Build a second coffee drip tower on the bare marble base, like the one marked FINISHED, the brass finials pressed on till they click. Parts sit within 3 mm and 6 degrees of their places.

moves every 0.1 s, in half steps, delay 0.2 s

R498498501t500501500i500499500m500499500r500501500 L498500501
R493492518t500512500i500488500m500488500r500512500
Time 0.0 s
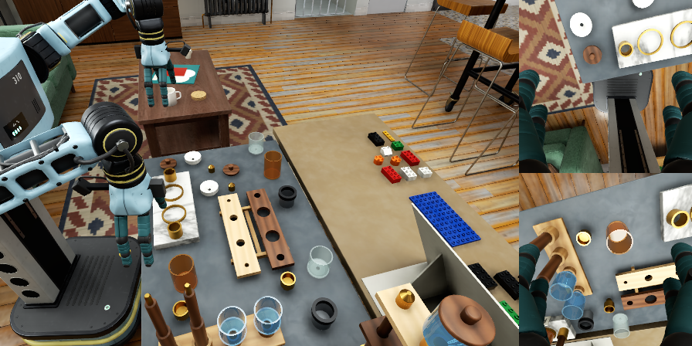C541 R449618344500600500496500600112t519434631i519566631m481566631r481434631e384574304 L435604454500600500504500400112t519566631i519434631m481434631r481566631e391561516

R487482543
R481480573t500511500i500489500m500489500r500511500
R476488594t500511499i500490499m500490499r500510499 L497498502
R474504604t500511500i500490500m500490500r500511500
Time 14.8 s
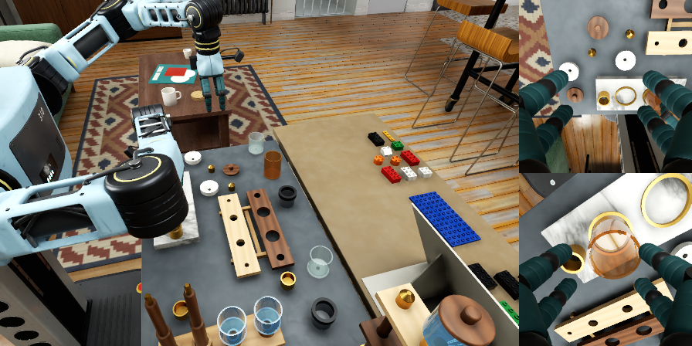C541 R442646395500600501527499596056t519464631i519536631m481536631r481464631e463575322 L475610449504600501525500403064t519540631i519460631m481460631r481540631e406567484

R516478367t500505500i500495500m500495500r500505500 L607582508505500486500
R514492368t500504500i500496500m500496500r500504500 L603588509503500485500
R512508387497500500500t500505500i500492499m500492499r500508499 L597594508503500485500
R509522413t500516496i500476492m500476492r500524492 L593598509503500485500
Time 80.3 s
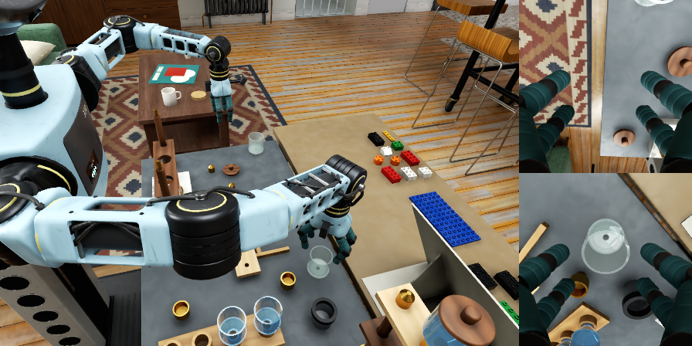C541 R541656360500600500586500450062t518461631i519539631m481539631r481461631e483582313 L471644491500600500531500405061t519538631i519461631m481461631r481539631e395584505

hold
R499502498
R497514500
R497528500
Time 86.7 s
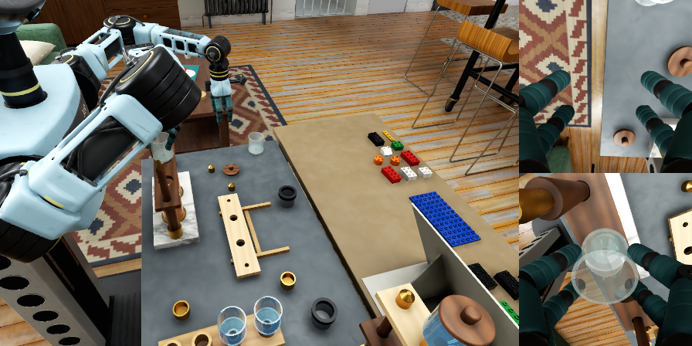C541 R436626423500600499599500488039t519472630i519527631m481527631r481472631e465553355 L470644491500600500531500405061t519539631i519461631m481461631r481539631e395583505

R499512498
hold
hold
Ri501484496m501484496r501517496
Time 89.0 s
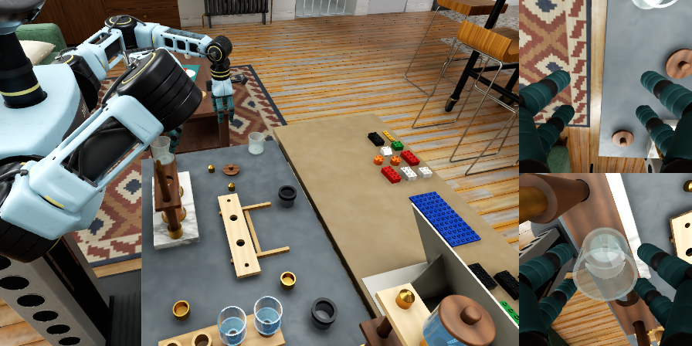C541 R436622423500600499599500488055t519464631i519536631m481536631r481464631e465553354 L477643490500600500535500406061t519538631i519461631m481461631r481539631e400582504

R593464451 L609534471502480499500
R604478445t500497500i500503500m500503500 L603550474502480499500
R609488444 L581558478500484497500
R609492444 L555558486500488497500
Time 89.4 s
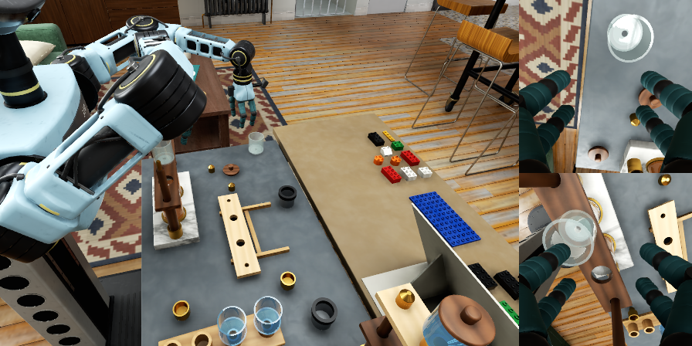C541 R453616415500600500599500489062t519461631i519539631m481539631r481461631e469551343 L495649486498600500545500411061t519539631i519461631m481461631r481539631e419583497

R609496444e524514433 L527540492
R609498441e520514437 L509520495
R610500443e518518441
R610504443502500499500e515522448
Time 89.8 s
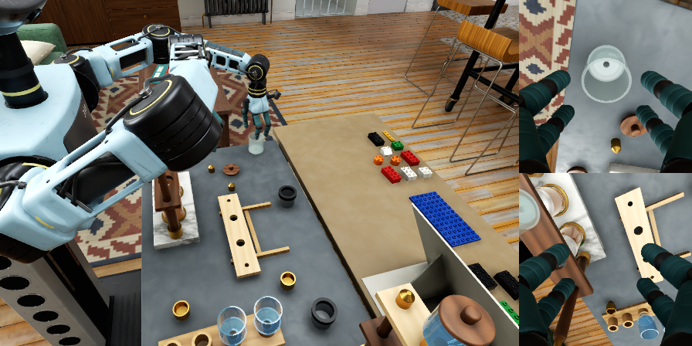C541 R470615407500600500599500489062t519461631i519539631m481539631r481461631e474554331 L501656485499600500549500413061t519538631i519461631m481461631r481539631e426586492

R610512443
R604522445
R578538457
R548550473499500498500
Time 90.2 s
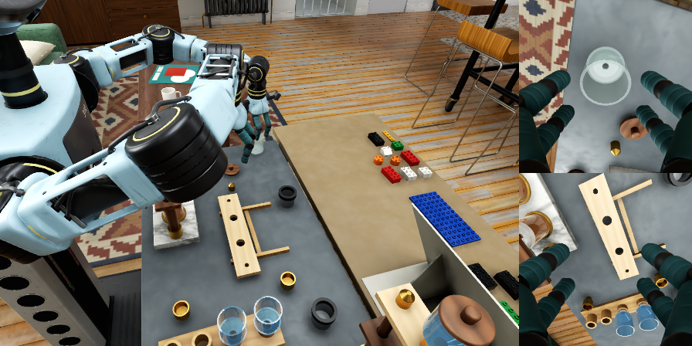C541 R489617398499600501599501489062t519461631i519539631m481539631r481461631e477558322 L501656485500600500549500413061t519539631i519461631m481461631r481539631e426586493

R520542487
R506522495
hold
hold
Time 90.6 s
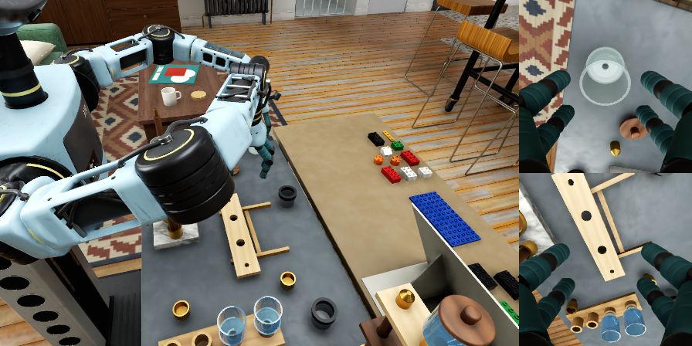C541 R495624395500600500599500489062t519461631i519539631m481539631r481461631e479562320 L501656485500600500549500413061t519539631i519461631m481461631r481539631e426586493

hold
hold
hold
R498498501
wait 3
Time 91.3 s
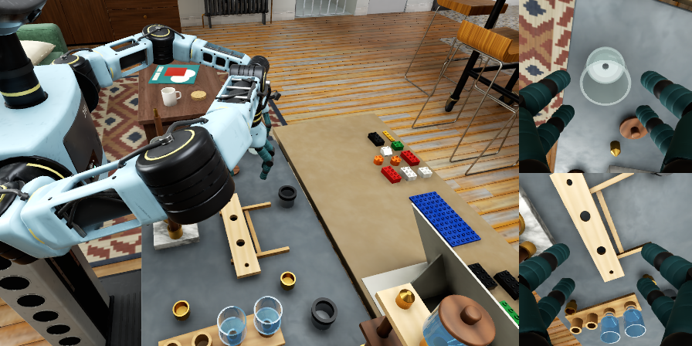C541 R495624395500600500599500489062t519461631i519539631m481539631r481461631e479562320 L501656485500600500549500413061t519539631i519461631m481461631r481539631e426586493

hold
L499512498
L499528498502498499500
L499540498
L498542497t500496500i500504500m500504500r500496500
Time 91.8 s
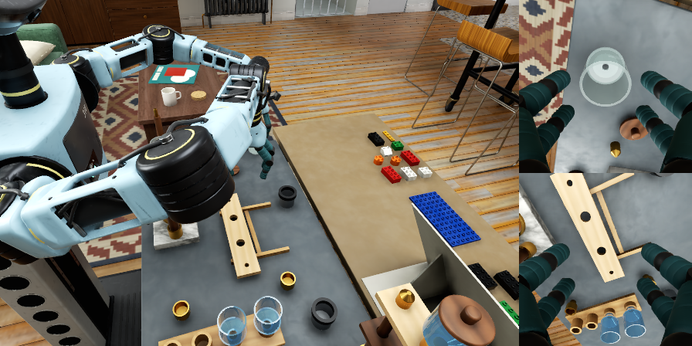C541 R495624395500600500599500489062t519461631i519539631m481539631r481461631e479562320 L501659485500600500549500413061t519538631i519461631m481461631r481539631e426587492

L498534497t500493499i500510499m500510499r500490499
R498500497 L497526500t500497500i500504500m500504500r500497500
L497516500t500492500i500512499m500512499r500488499
Lt500501501i500498501m500498501r500502501
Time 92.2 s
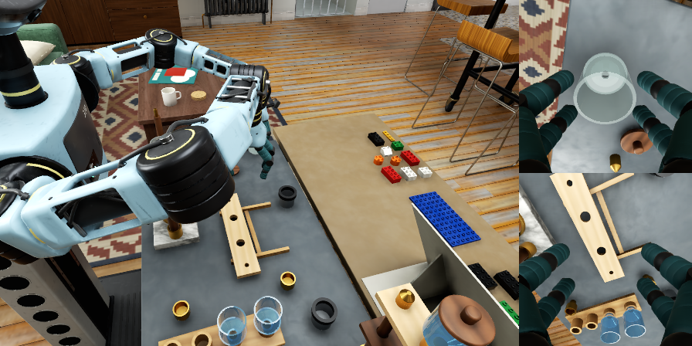C541 R495624395500600500599500489062t519461631i519539631m481539631r481461631e479562320 L501665485500600500550500413050t519533630i519467631m481467631r481533631e427590492

Lr500503500
Lt500496500i500499500m500502500r500501500
Lt500489498i500517497m500517497r500483497
Lt500477494i500534489m500534489r500466489
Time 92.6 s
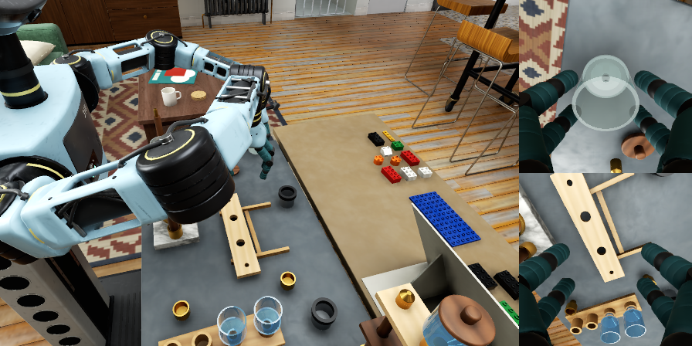C541 R495624395500600500599500489062t519461631i519539631m481539631r481461631e479562320 L501666485500600500550500413049t519533631i519467631m481468631r481533631e427590492

Lt500497499i500504499m500505499r500496499
Lt500487497i500518495m500519494r500482495
Lt500480494i500528489m500529489r500472490
Lt500483495i500525492m500525491r500476492
Lt499487497i500520494m500521494r500481495
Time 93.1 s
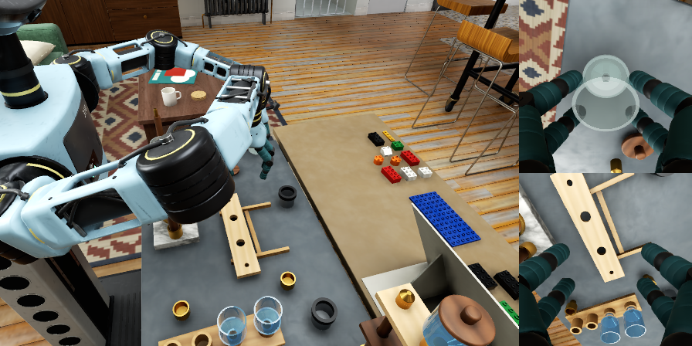C541 R495624395500600500599500489062t519461631i519539631m481539631r481461631e479562320 L501666485500600500550500413037t519526630i519473631m481474631r481527631e427590492

Lt499490498i500516496m500516495r500485496
Lt499492499i500513497m500514497r500488497
Lt499493498i500511497m500511497r500490497
Lt499494499i500509498m500510498r500491498
Li500508498m500509498r500492498
L499496496t500494499
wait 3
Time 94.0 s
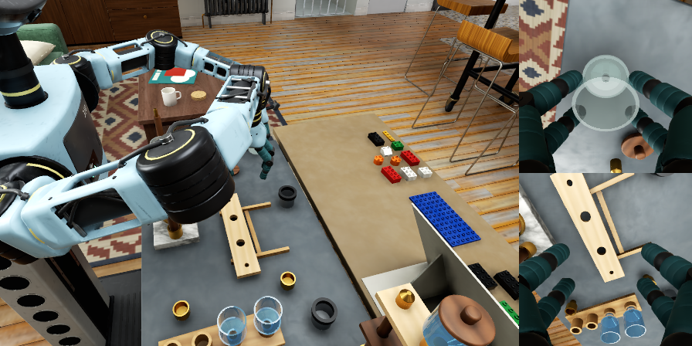C541 R495624395500600500599500489062t519461631i519539631m481539631r481461631e479562320 L501666484500600500550500413039t519528631i519472631m481473631r481528631e427590492

L498462497500496500500
L496424495500492500500e492462503
L493388488500486500500
L487374480500480500500
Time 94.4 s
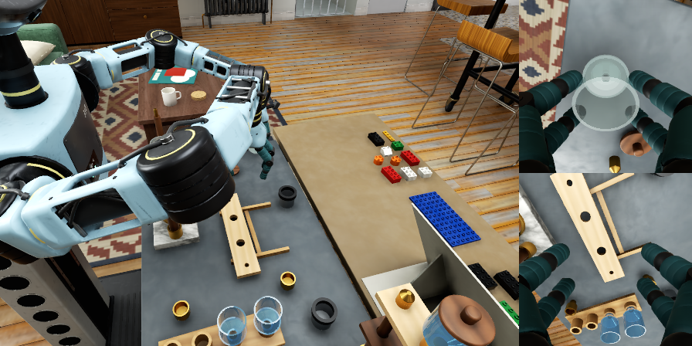C541 R495624395500600500599500489062t519461631i519539631m481539631r481461631e479562320 L501661484500600500551500414039t519528631i519472631m481473631r481528631e426588493

L478370469500478500500
L470374460500476500500
L463380448500476503500
L455388439500476503500
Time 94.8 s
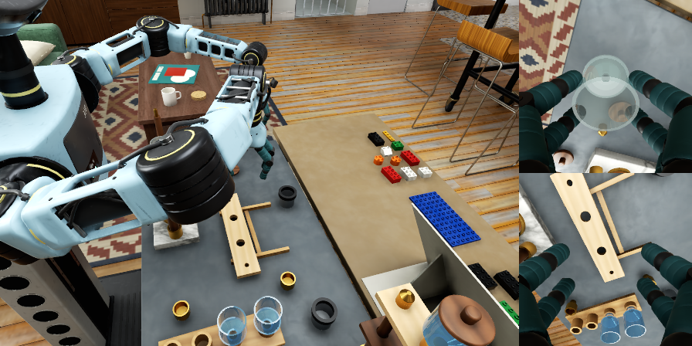C541 R495624395500600500599500489062t519461631i519539631m481539631r481461631e479562320 L497636479501600500563500422039t519528631i519472631m481473631r481528631e422579494

L447396427500476503500
L441406420498476501500
L434416412500476503500
L432426406500476503500e488460494
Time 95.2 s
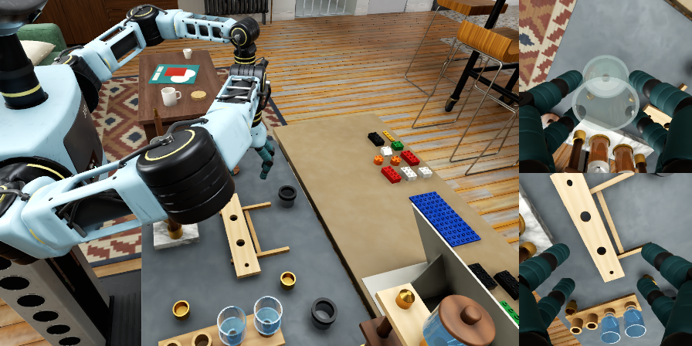C541 R495624395500600500599500489062t519461631i519539631m481539631r481461631e479562320 L488619467501600500574499432039t519528631i519472631m481473631r481528631e417572495

L429436401500476503500e494464492
L426446398498476501500e497466490
L424456395498476501500e500470487
L421466391498478501500t499493499i501509498m501510498r501491498e507468482
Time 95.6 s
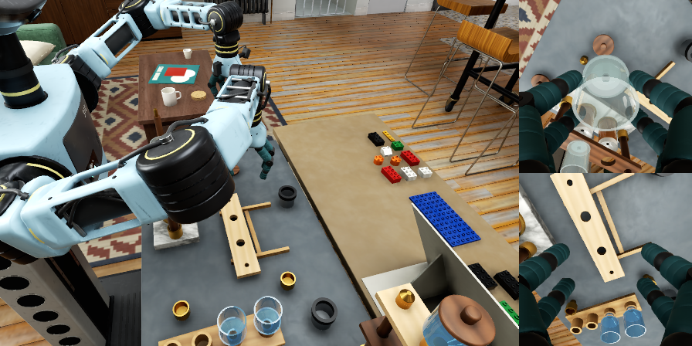C541 R495624395500600500599500489062t519461631i519539631m481539631r481461631e479562320 L476608450501600501583499444039t519528631i519472631m481473631r481528631e415566495

L420476390500478503500e511468479
L419484388498476504500e518466474
L419494388498476504500e521466469
L420504390498476501500e525464463
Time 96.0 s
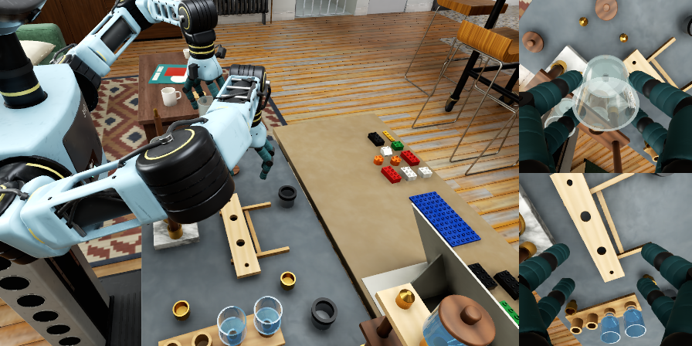C541 R495624395500600500599500489062t519461631i519539631m481539631r481461631e479562320 L465605433501600501589500454039t519528631i519472631m481473631r481528631e416560491

L419518391498476501500t500494499m501509498r501492499e530464457
L421532394498476501500i501508499m501509498e533466452
L426550401497476502500m501509498e540472447
L434566412497478502500i501508498m501509498r501493498e543480444
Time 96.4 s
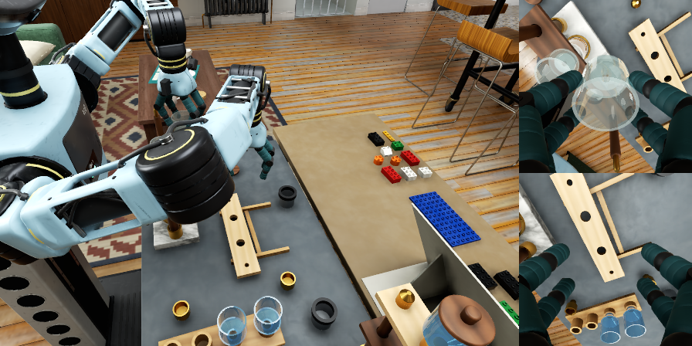C541 R495624395500600500599500489062t519461631i519539631m481539631r481461631e479562320 L451607414501600501595500467039t519528631i519472631m481473631r481528631e421553484

L450576435497484502500
L467574460498490501500t499495499i501507498m501508498r501493498
L483550481i501507499m501508498r501493499
L491524492i501507499m501508498r501493499
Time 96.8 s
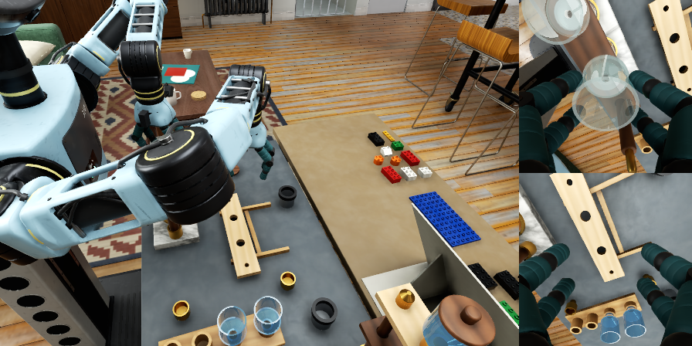C541 R495624395500600500599500489062t519461631i519539631m481539631r481461631e479562320 L442621402500600501598500478039t519528631i519472631m481473631r481528631e428551475

Lt500494499i501508499m501509498
Li501509498m501510498r501492498
Li501508498m501509498r501492498
Li501508498m501509498r501493498
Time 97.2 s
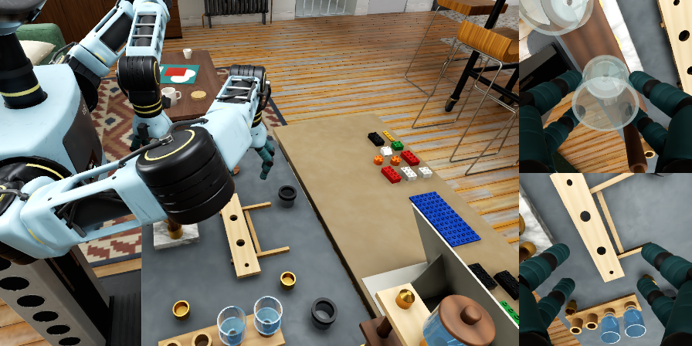C541 R495624395500600500599500489062t519461631i519539631m481539631r481461631e479562320 L442623401500600500598500478039t519528631i519472631m481473631r481528631e429551474

Li501508498m501509498r501493499
L500500500
hold
hold
L497500500
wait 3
L499500498t499495499i501507498m501508498r501493498
L499504498i501507498m501508498r501493498
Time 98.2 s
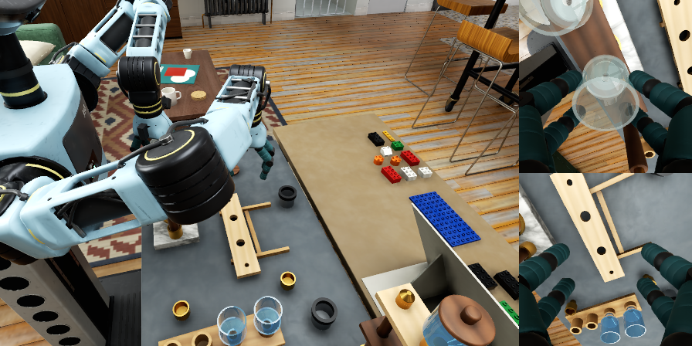C541 R495624395500600500599500489062t519461631i519539631m481539631r481461631e479562320 L442623401500600500598500478039t519528631i519472631m481473631r481528631e430551474

L499510498i501507498m501508498r501493498
L499512498t500494499i501508499m501509498r501493499
L499512498i501509498m501510497r501492498
L497512500t500493498i501510498m501511497r501491498
L497512500i501509498m501510498r501491498
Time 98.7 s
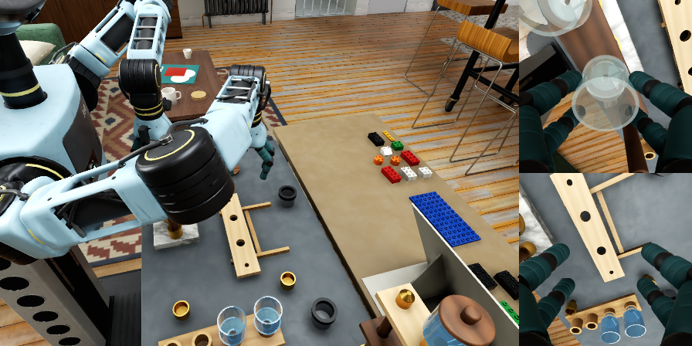C541 R495624395500600500599500489062t519461631i519539631m481539631r481461631e479562320 L442625401500600500598500478039t519528631i519472631m481473631r481528631e430552474

L497512500i501509498m501510498r501491498
L497512500
L497512500i501510498m501511498r501490498
Li501511498m501512498r501490498
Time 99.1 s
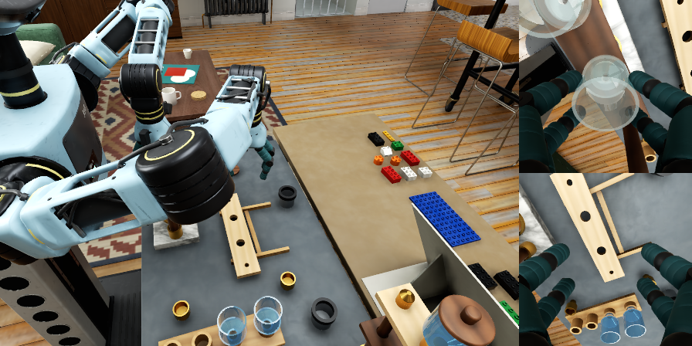C541 R495624395500600500599500489062t519461631i519539631m481539631r481461631e479562320 L442627401500600500598500478039t519527630i519472631m481473631r481528631e431553474

L499504498i501511498m501512498r501490498
Li501511498m501512497r501490498
hold
Li501510498m501511497r501491498
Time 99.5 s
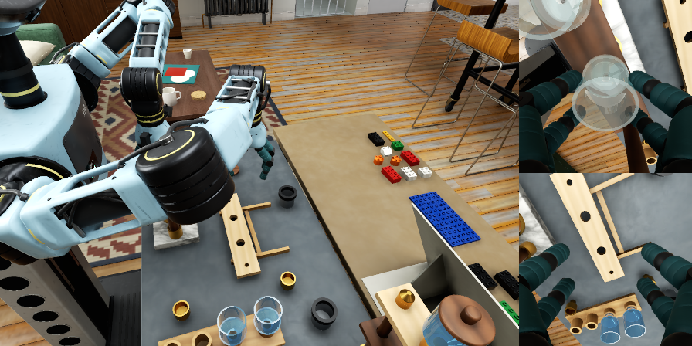C541 R495624395500600500599500489062t519461631i519539631m481539631r481461631e479562320 L442628401500600500598500478039t519527630i519472631m481473631r481527631e432553474

Lt500495499i501507498m501508498r501493498
Lt500498500i500502500m500503500r500498500
Lt500501500i500499500m500499500r500501500
L497500500t500503500i500497500m500497500r500503500
Lt500505500i500495500m500495500r500505500
Lt500507500i500493500m500492500r500507500
Li500495500m500494500
hold
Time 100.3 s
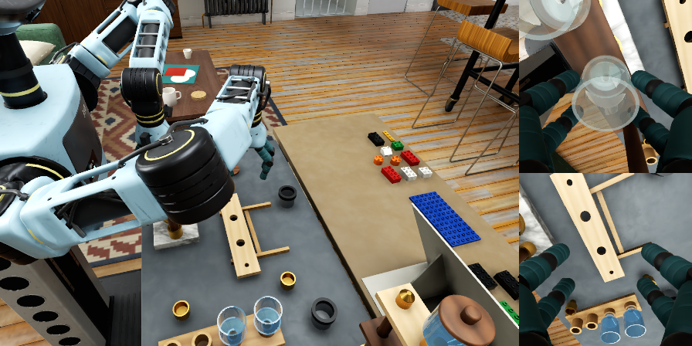C541 R495624395500600500599500489062t519461631i519539631m481539631r481461631e479562320 L442629401500600500598500478047t519532631i519468631m481469631r481531631e432553474

Lm500499500r500501500
hold
hold
R522506519502506499500 L502466503
R545516536504514499500 L509434511
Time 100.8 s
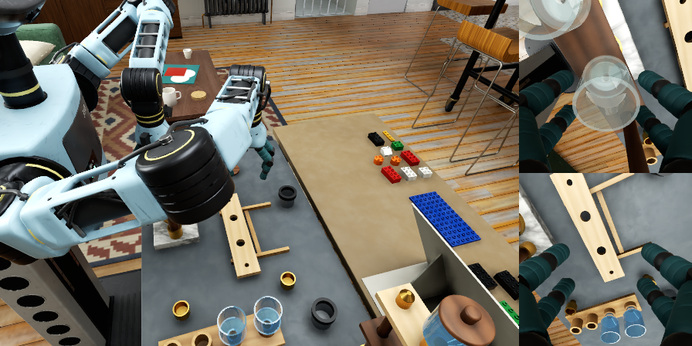C541 R495624395500600500599500489062t519461631i519539631m481539631r481461631e479562320 L442629401500600500598500478055t519536631i519465631m481464631r481535631e432553474

R564534554506522498500e508526560 L530430540
R572550561508524497500e508536570 L553450573t499495500i500505500m500505500r500495500
R573564562508526497500e505542575 L570472598
R572572561509526495500e503554573 L577484607500500500500t500495500i500505500m500505500r500495500
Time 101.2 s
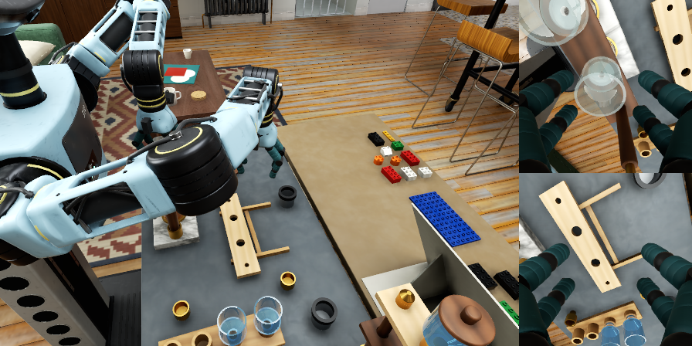C541 R505629403500600503598500478062t519461631i519539631m481539631r481461631e480566329 L446618407500600500598500478054t519535631i519465631m481465631r481535631e426553480

R568578556509526495500 L580492607t500495500i500505500m500505500r500495500
R563584552508526494500 L579496606t500497500i500506499m500506499r500495499
R555592546508528494500 L579502606t500488498i500519496m500519496r500481496
R548596539508526494500 L579506606t500496499i500506499m500506499r500494499e480526526
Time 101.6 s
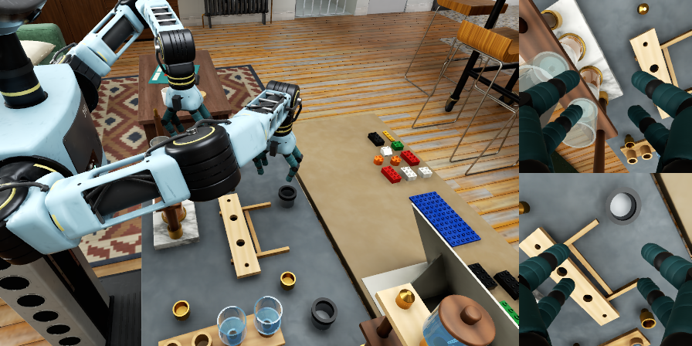C541 R517642413502600507593501463062t519461631i519539631m481539631r481461631e480577343 L460616425499600499598500478041t518529631i519471631m481471631r481529631e419560490

R535590529508522494500 L579514606t500501501i500497501m500497501r500503501e486522518
R522578516505514494500 L576520603
R510550507504508495500 L563532585
L546538563
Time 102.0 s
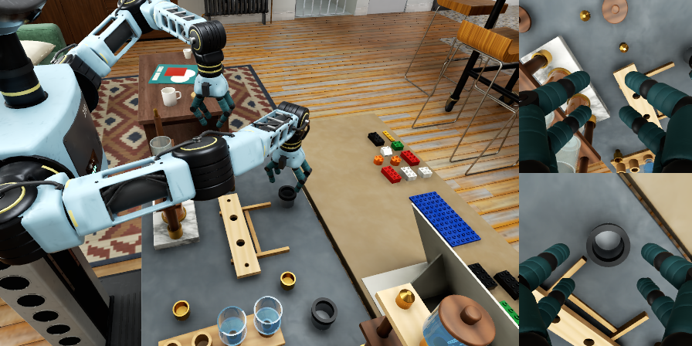C541 R525659420505599510587500450062t519461631i519539631m481539631r481461631e477589353 L476619446499600499598501478036t518527631i519474631m481474631r481526631e416565494

L525530536
hold
L502504503
hold
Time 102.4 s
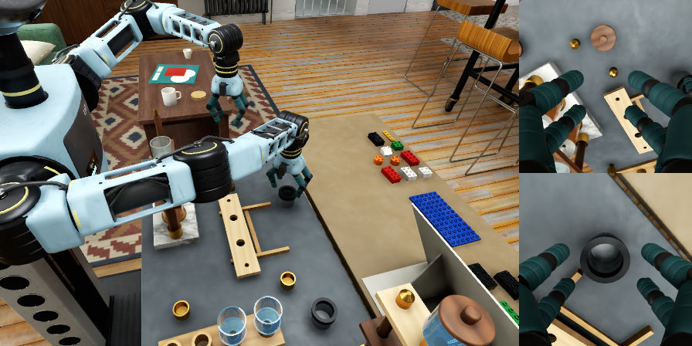C541 R525661420506599510586500450062t519461631i519539631m481539631r481461631e476591354 L480624453500600499598500478038t518527631i519473631m481473631r481527631e416568495

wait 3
R496498495
L499498496
hold
hold
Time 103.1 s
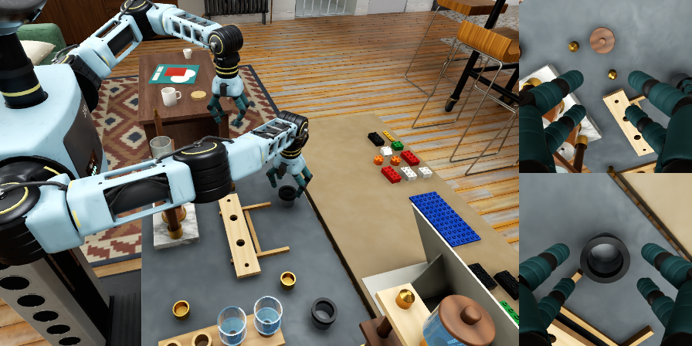C541 R525661420506599510586500450062t519461631i519539631m481539631r481461631e477591354 L480624453500600500598500478038t518527631i519473631m481473631r481528631e416568495

hold
R498510497
R496522498
R495530496
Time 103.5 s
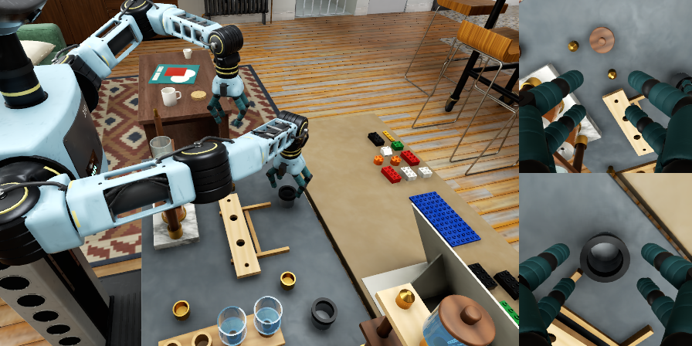C541 R525662420506599510586500450062t519461631i519539631m481539631r481461631e477591354 L480624452500600500598500478038t518527631i519473631m481473631r481528631e416568495

R498532497t500504500i500496500m500495500r500504500
R498528497t500508499i500488499m500488499r500512499
R498522497t500504500i500496500m500496500r500504500
R498512497t500510499i500485498m500485498r500515498
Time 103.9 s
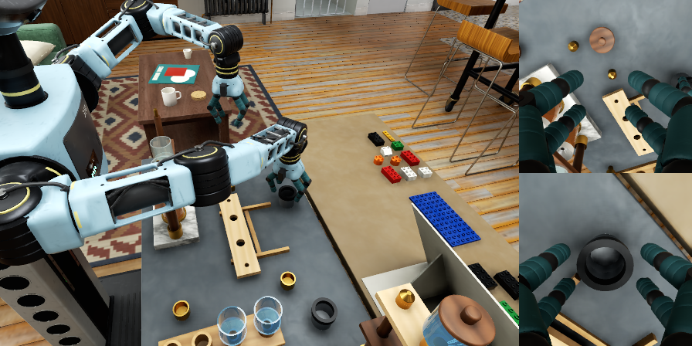C541 R525667420506599510586500450055t519464631i519536631m481535631r481465631e476594355 L480624452500600500598500478038t518527631i519473631m481473631r481528631e416568495

Rt500499500i500502500m500503500r500497500
hold
Rt500501500i500500501m500500501r500501500
Rt500512498i500485497m500484497r500517496
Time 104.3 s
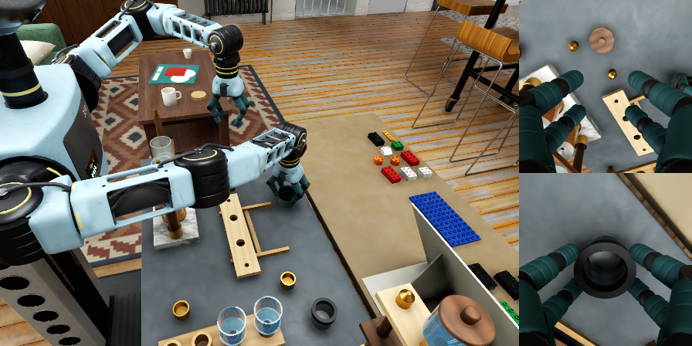C541 R525669420506599510586500450047t519468631i519531630m481531631r481468631e475595355 L480624452500600500598500478038t518527631i519473631m481473631r481528631e416568495

Rt500523494i500468490m500467490r500534489
Rt500502500i500496500m500496500r500504500
Rt500511498i500481495m500481495r500518495
Rt499518495i500471489m500471489r500529489
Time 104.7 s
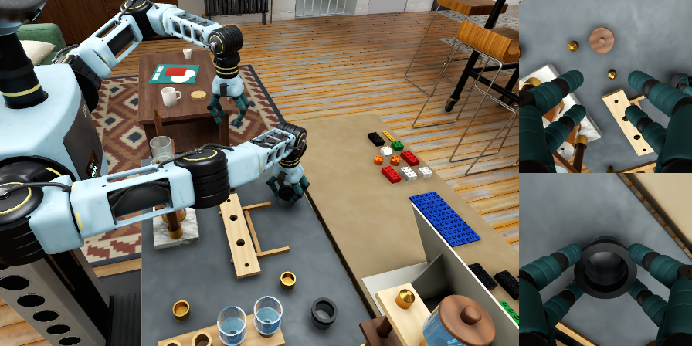C541 R525669420506599510586500450039t519473630i519527631m481527631r481473631e475595355 L480624452500600500598500478038t518527631i519473631m481473631r481528631e416568495

Rt499515496i500475492m500475492r500525492
Rt499511497i500481494m500481494r500519494
Rt500508498i500486496m500486496r500514496
Rt500506498i500489497m500489497r500511497
R498492497t500504499i500492498m500492498r500508498 L497498502
R496462498502496499500i500493498m500493498 L491504522
R493424498502492499500t499506499i500490498m500491498r500510498e511452484 L487514545e489510509
R486392498500486500500t499507499i500488497m500488497r500513497e513432477 L480532563e463520524
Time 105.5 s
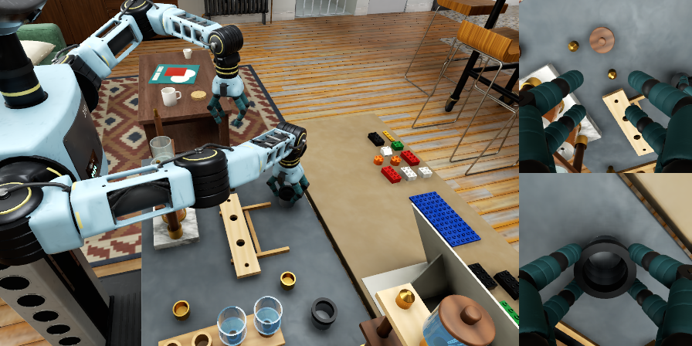C541 R525667420506599510587500450039t519472630i519527631m481527631r481473631e476594354 L480624454500600500598500478038t518527631i519473631m481473631r481528631e416568495

R474376500500482500500i500487497m500487497 L479548571e460528526
R459372499500480503500 L478564570
R446374499500480503500i500488497m500488497 L481572560
R429382499500480503500i500489497m500489497r500512497 L486572544
